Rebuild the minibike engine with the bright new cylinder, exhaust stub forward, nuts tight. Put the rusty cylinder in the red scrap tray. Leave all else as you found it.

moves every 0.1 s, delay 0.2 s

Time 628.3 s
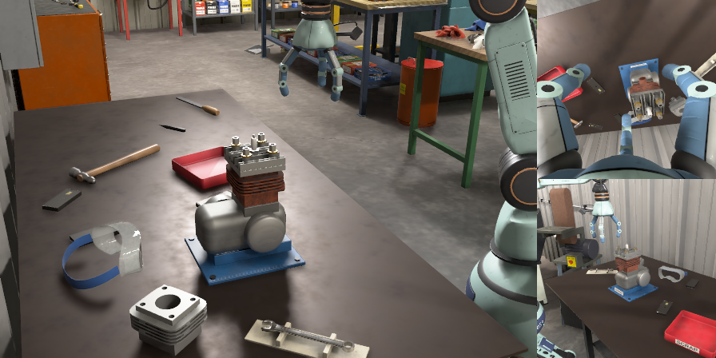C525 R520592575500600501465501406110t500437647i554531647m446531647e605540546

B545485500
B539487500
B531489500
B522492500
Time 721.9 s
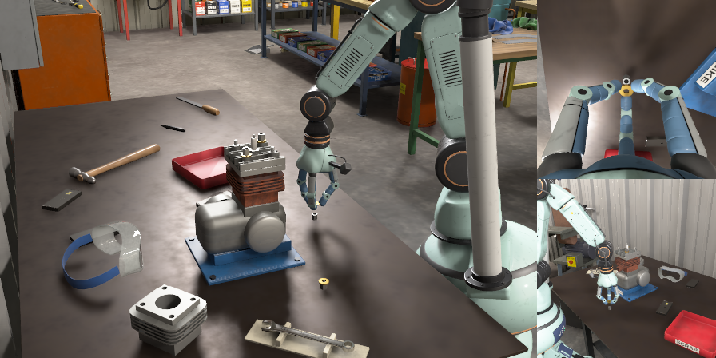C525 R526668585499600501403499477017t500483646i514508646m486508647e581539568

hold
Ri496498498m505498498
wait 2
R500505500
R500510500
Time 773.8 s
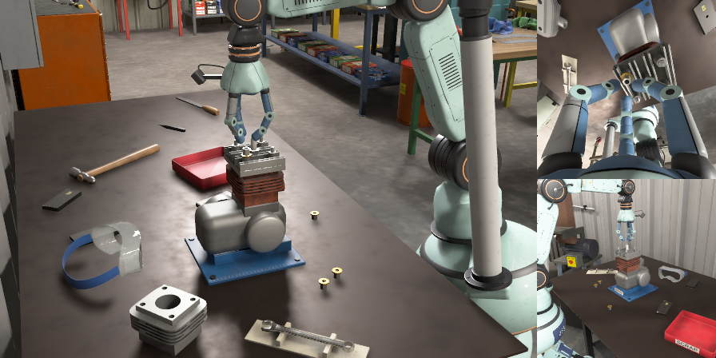C525 R486607539500600501557499582021t500481647i516509646m484509647e570542560

hold
hold
R500504501500502500500
R500509501500505500500
R499511501500504500500
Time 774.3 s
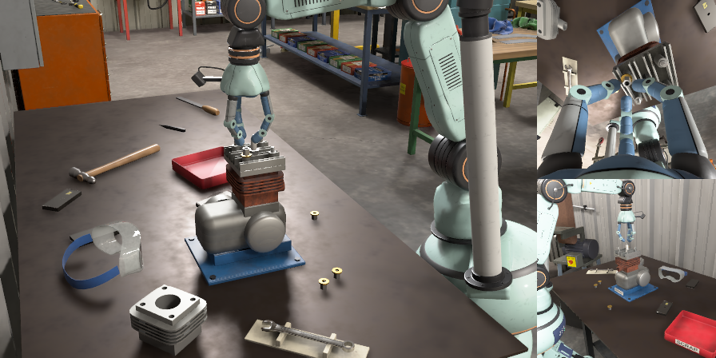C525 R486607539500600501558500582021t500481647i516509646m484509647e570542560

R499510500500502500500
R500509500
R500507500
R500504500
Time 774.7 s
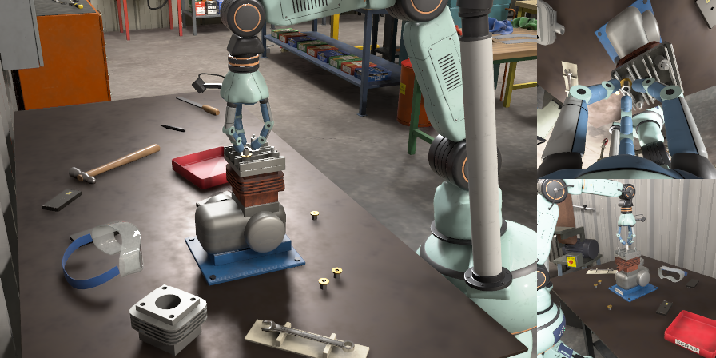C525 R486612539500600501562500579021t500481647i516509646m484509647e570542560

hold
hold
Rt500506499i496498500m504498500
hold
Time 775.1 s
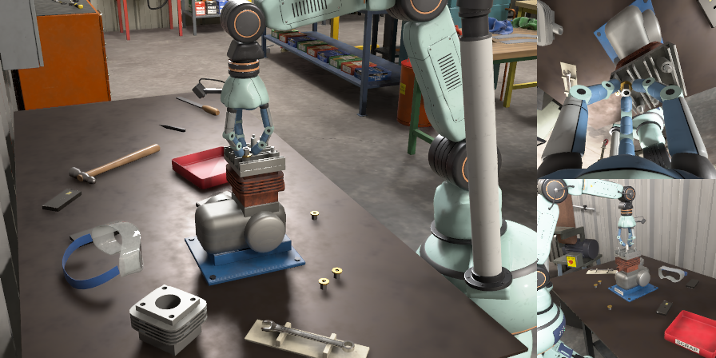C525 R486613539500600501562500579021t500481647i516509646m484509647e570542560

Rt500506500m504498500
Rt500500501i499500500m501500500
Rt500505497i493496496m508496495
Rt500511493i485492491m515491490
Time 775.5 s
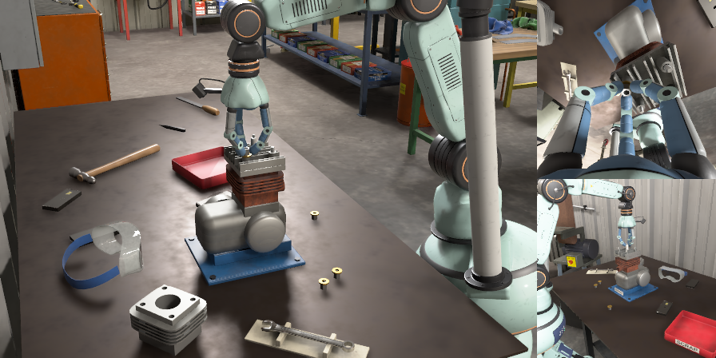C525 R486613539500600501562500579012t500486647i512507646m488507647e570542560

Rt500508496i490494495m511494494
Rt500509495i489494493m512493493
Rt500511494i487492492m515491491
Rt500512494i485491491m516490490
hold
R500499500500497500500
R500499500500478500500m516491490
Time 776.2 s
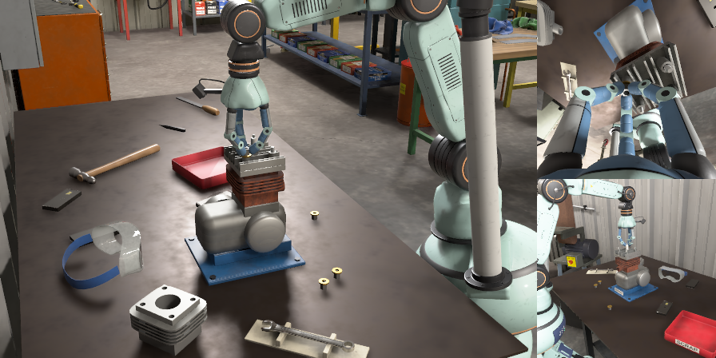C525 R486613539500600501562500579008t500488645i510506645m489506645e570542560

R500499500500458500500
R500499500500448500500
R500499500500451500500t500514492i484490489m519490488
R500499500500469500500t500516490i481489486m521489485
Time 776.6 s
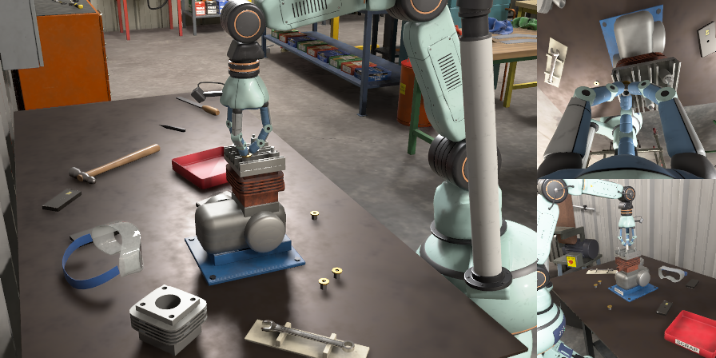C525 R486613539500600501515499599008t500488646i509506645m489506645e570542560

R500500500500489500500t500518489i479487484m523488483
Rt500516491i482489487m520489486
R500499501500500500500t500512494i486491491m516491490
hold
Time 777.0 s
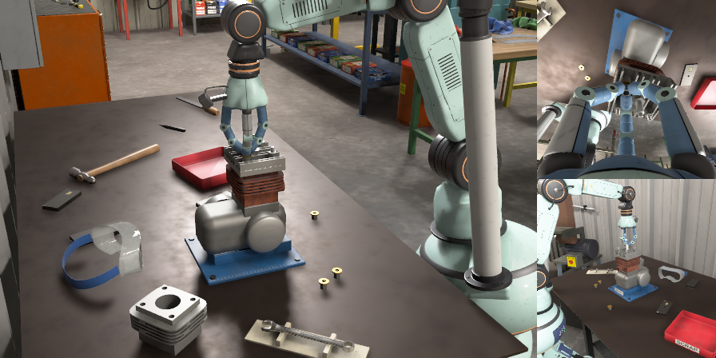C525 R486613539500600501487499599007t500488645i509506645m490506645e570542560

R500499500500496500500
R500499500500477500500m516492490
R500499500500456500500
R500499500500446500500t500513492i485491489m517491489
R500500501500445500500t500515491i483489487m520490487
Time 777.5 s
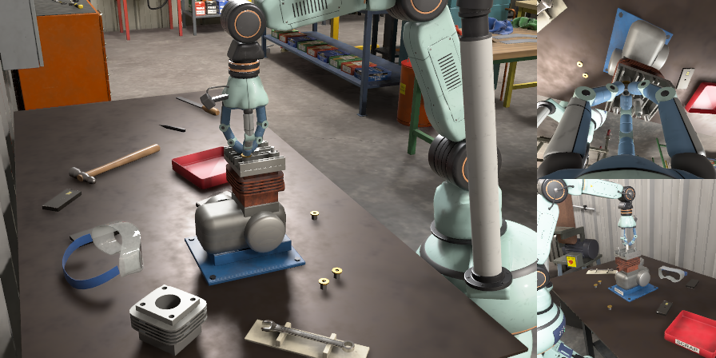C525 R486613539500600501473499596008t500488646i510505645m489505645e570542560

R500500501500444500500t500517490i480488485m522488485
R500499501500444500500t500518489i479488484m523488484
R500499501500444500500m522488484
R500499501500444500500i479488484
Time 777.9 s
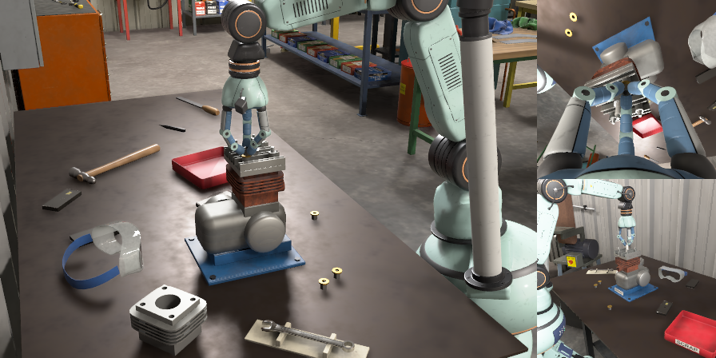C525 R486613539499600501411499545007t500488645i510505645m490505645e570542560

R500499501500444500500
R500499501500444500500
R500499501501445500500
R500499501501444500500
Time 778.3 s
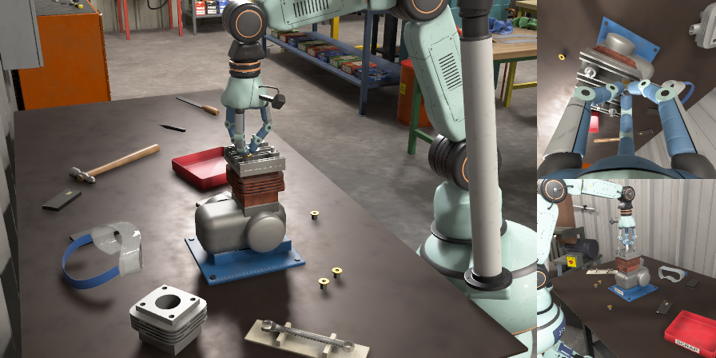C525 R486613539499600500412499453007t500488645i510505645m490506645e570542560

R500499501500443499500
R499499501500444499500
R499499501500444500500
R500499501500444500500
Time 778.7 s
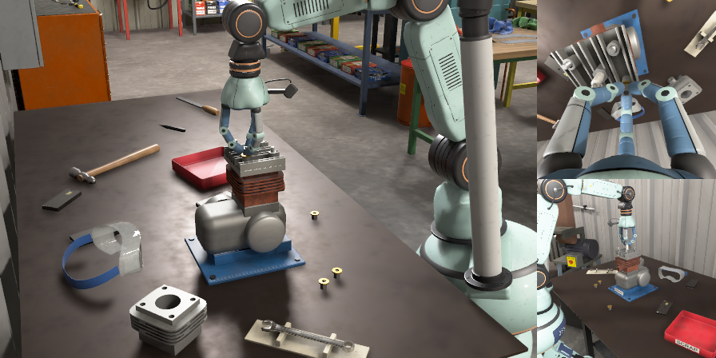C525 R486613539499600501466500406007t500489645i510505645m490506645e570542560

R500499501500443500500
R499499501500443500500
R499499501500443500500
R500499500500445500500
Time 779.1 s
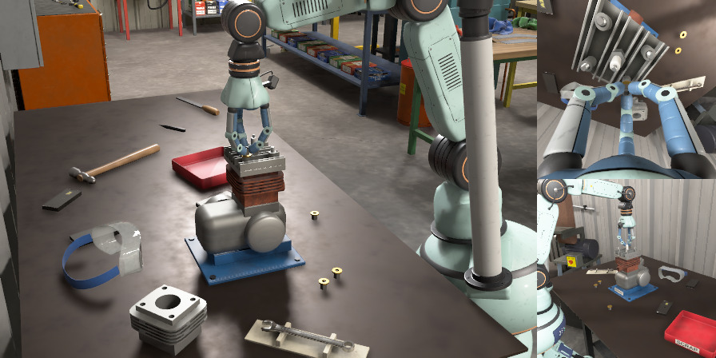C525 R486613539500600501548501412007t500489645i510506645m490506645e570542560

R500499500500444500500
R499499501500447500500t500513493i483490488m517490489
R499499501500467500500t500504498i494496497m506496497
Rt500499500i501500500m499500500
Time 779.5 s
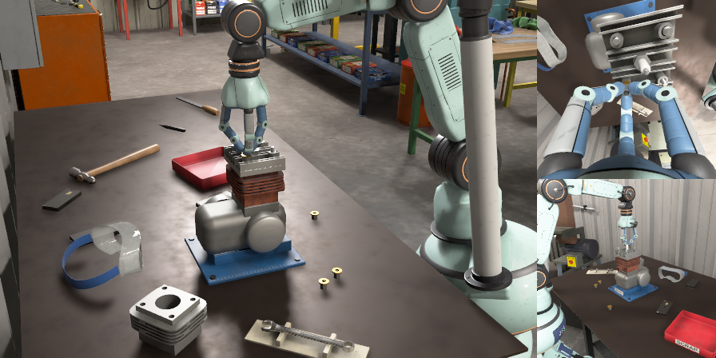C525 R486613539500600501599500487007t500489645i510506645m490506645e570542560

Rt500497500i503501500m498502500
R500500500t500496500i504502500m497502500
hold
Rm499501499
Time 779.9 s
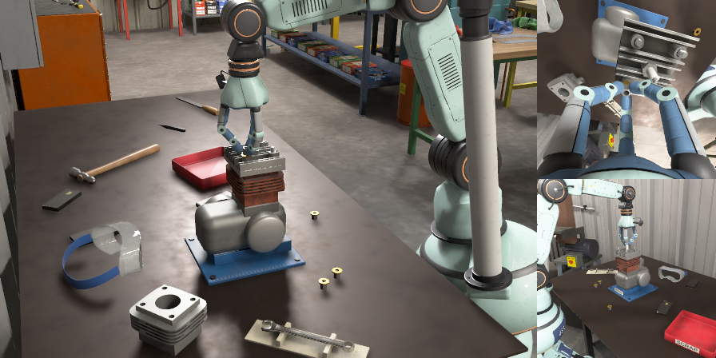C525 R486613539500600501600500507011t500487645i511507645m488507646e570542560

Ri503501500
hold
hold
Ri503501501
Ri504502501
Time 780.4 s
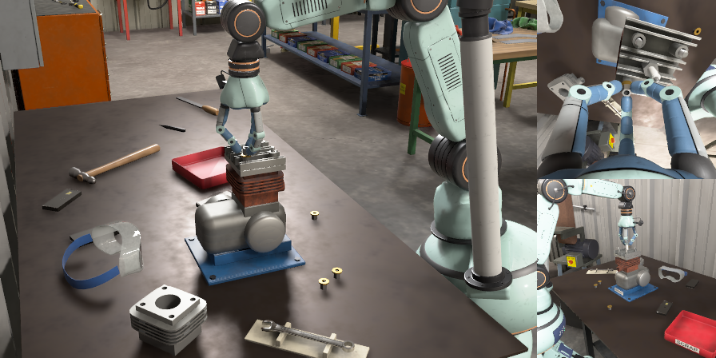C525 R486613539500600501600500506016t500484645i513508644m486508645e570542560

hold
R500500501500503500500i504502502
R500498501500524500500
R500496501500547501500i504502502
R500495500500557501500t500499500i501501501m498501501
R500497499500558500500t500498500
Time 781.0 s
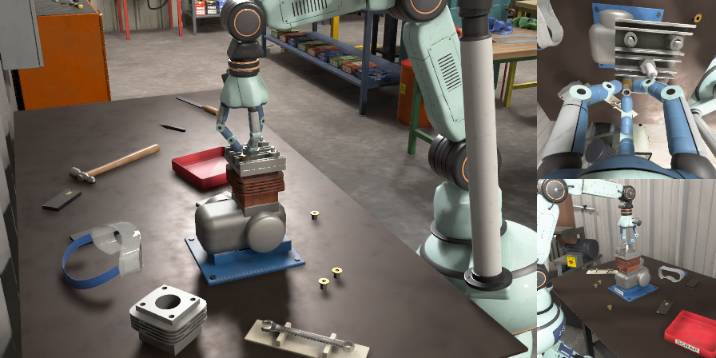C525 R486612539499600501596501471018t500484645i516509646m486509645e570542560

R500499499500559500500t500497501m497501501
R500500500500558500500i501500500m498501501
R500500500500559500500t500498501m498501501
R500500500500560500500
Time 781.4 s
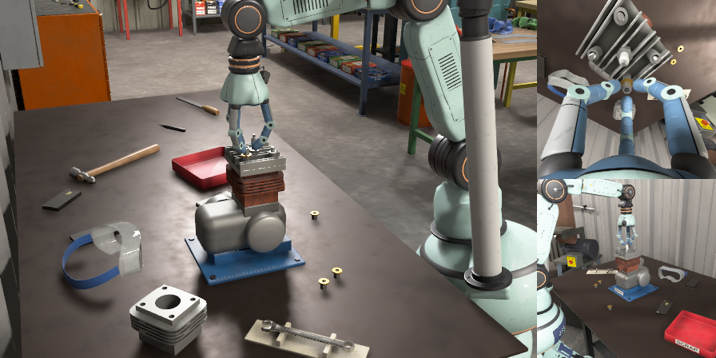C525 R486611539499600501549501413022t500482646i517510646m484509646e570542560

R500500500500558500500
R500500500500558501500t500499500
R500500500500558501500
R500500500500559500500
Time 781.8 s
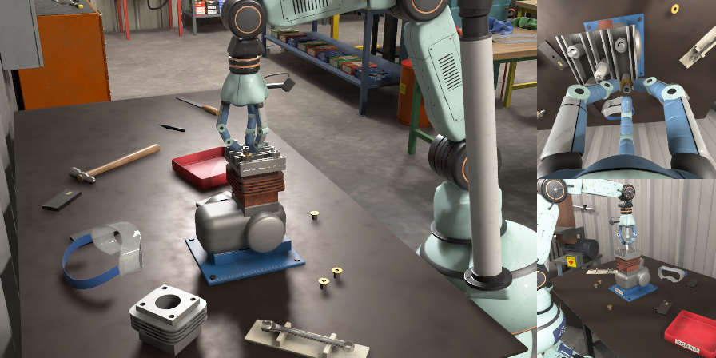C525 R486611539499600501452500412024t500480646i517510646m483510646e570542560

R500500500500559500500
R500500500500559500500
R500500500499558500500
R500500500499559500500
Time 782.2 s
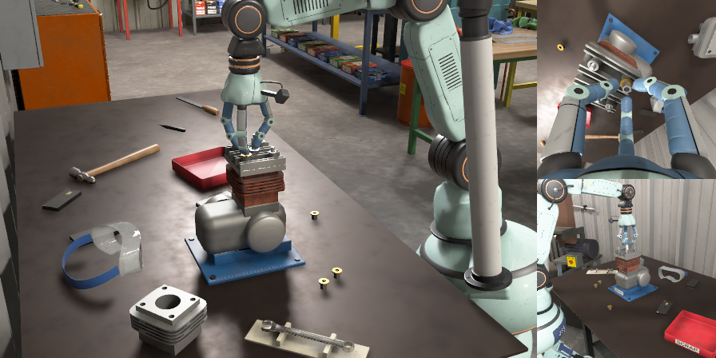C525 R486611539499600501404500470024t500480646i517510646m483510646e570542560

R500500500500560500500
R500500500500559500500
R500500500500558501500
R500500500500558500500
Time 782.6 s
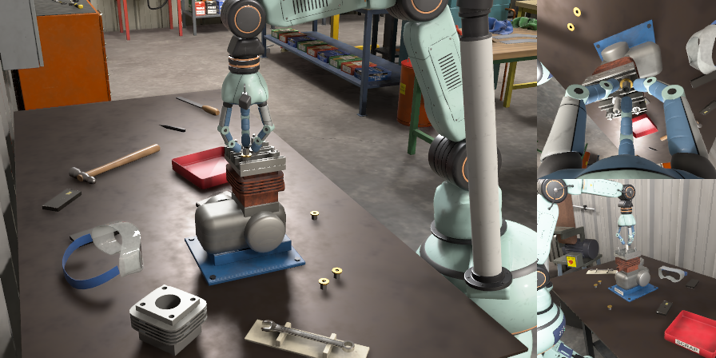C525 R486611539500600501417499556025t500480646i518510646m483510646e570542560

R500501500500559500500
R500502500500558500500
R500504500500559500500
R500505500500555500500t500504500i497498500m504497500
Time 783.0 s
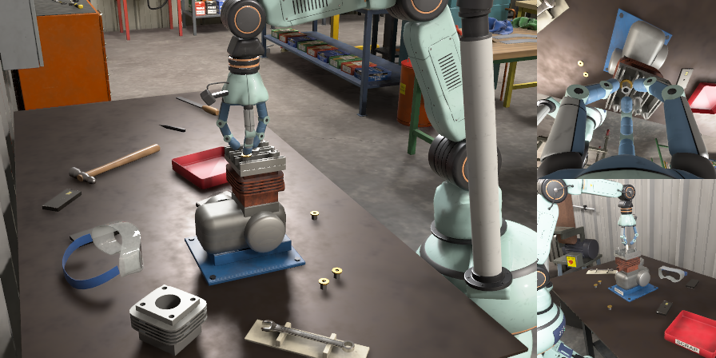C525 R486612539500600501501499600024t500480646i518510646m483510646e570542560

R500503500500534500500
R500501500500512500500t500504500i497498500
Rt500504500i496498500m504498500
Rt500504500
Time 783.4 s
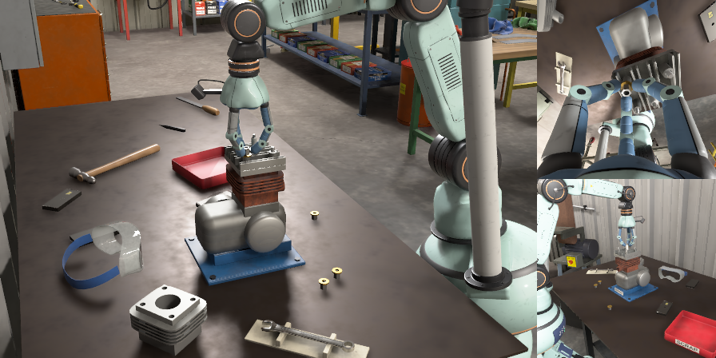C525 R486613539500600500552500586017t500483646i515508646m486508647e570542560

Rt500504500i496498500m503499500
Rt500502499i497499499m504498498
Rt500507496i490495494m511493493
Rt500510494i487493491m515491490
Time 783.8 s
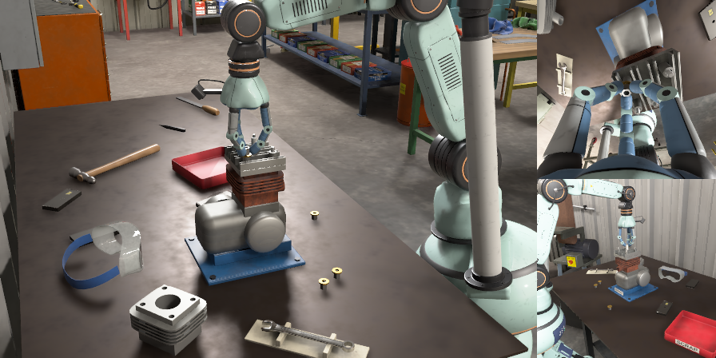C525 R486613539500600500552500586011t500487646i511507646m488507647e570542560

Rt500512493i485491490m517490489
hold
Rm517490489
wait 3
R500498501
hold
hold
R499498500500475500500
R499498500500451500500
R500498500500442500500t500513492i484491489m519489487
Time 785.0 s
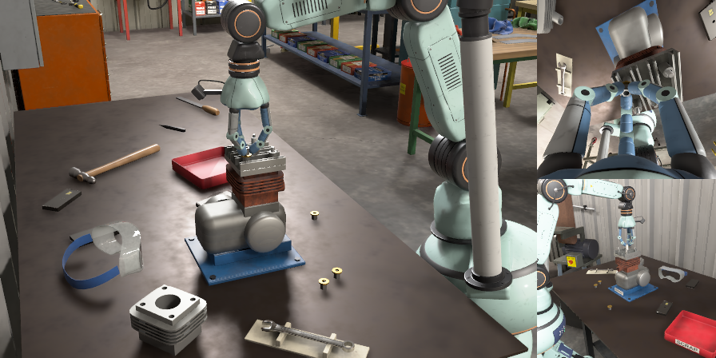C525 R486613539500600500552500586008t500488645i510505645m490506646e570542560

R500498500500442500500t500515491i482489487m522488485
R500498501500442500500t500517490i480488485m524487483
R500498501500440500500
R500498500500441500500
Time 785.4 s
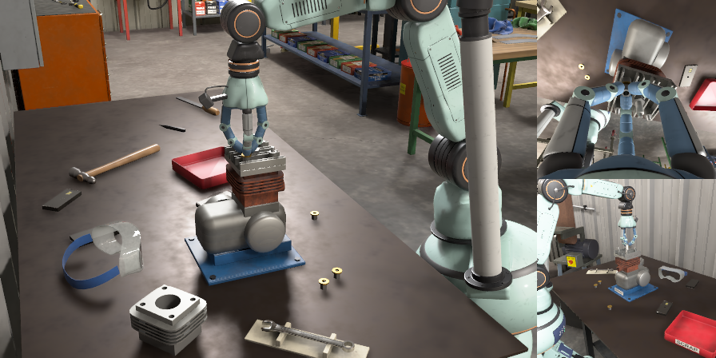C525 R486613539500600501475499597007t500488645i510506645m489505645e570542560

R500498500500440500500
R500498501500441500500
R500498501500441500500
R500498501500442500500
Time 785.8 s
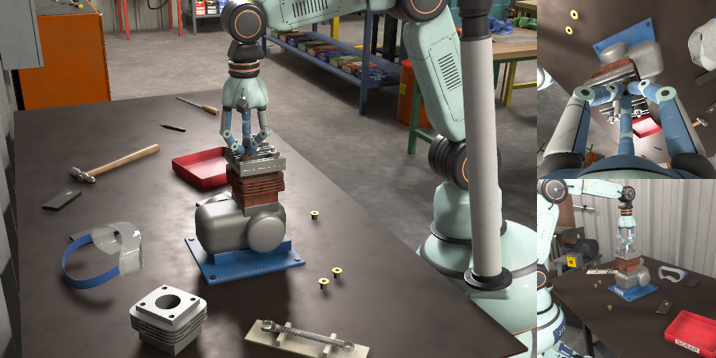C525 R486613539499600501409499541007t500488645i510505645m490505645e570542560

R500498501500442500500
R500498501500442500500
R500498501500441500500
R500498501500441500500
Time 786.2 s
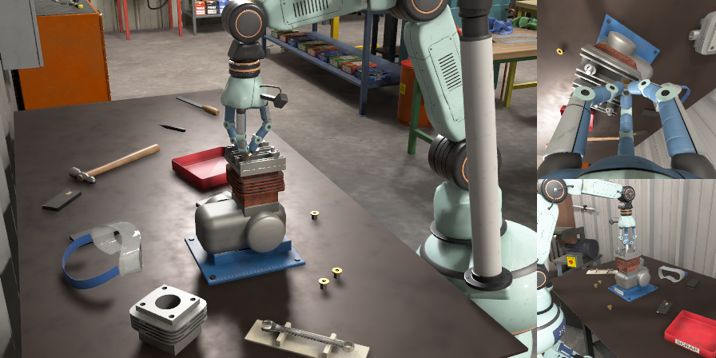C525 R486613539499600501416500446007t500488645i510505645m490505645e570542560

R499498501500441500500
R499498501501441500500
R499498501501441500500
R499498501500442500500
